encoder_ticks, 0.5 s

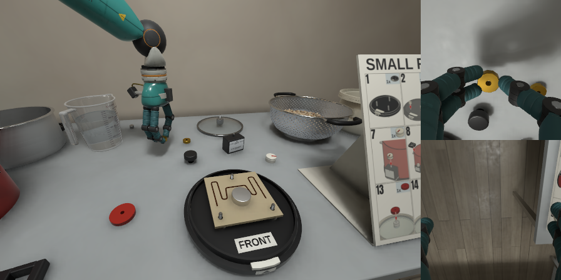R joints 102 90 -78 100 107 -94 -12, 440 -375 300, 0 0 -100, 71 71 0, 126, tips 0 -75 146, 12 74 147, -12 74 147. L joints 94 82 -111 96 -78 57 44, 437 408 58, -4 -1 -100, 96 29 -4, 17, tips 0 17 145, 12 -17 146, -12 -18 146. Torso joints 473. Base. Head 36 29. Camera 181 53 271, 71 51 -48, 59 -81 0
3209,3072,1159,3186,3271,973,1913,126,0,-75,146,12,74,147,-12,74,147,3117,2978,791,3144,1166,2692,2549,17,0,17,145,12,-17,146,-12,-18,146,473,0,0,2048,2456,2377

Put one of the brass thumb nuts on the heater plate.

3206,3069,1157,3185,3270,975,1913,126,0,-75,146,12,74,147,-12,74,147,3209,2876,780,3266,1127,2698,3156,2,0,8,141,12,-12,144,-12,-10,144,474,0,0,2048,2455,2377
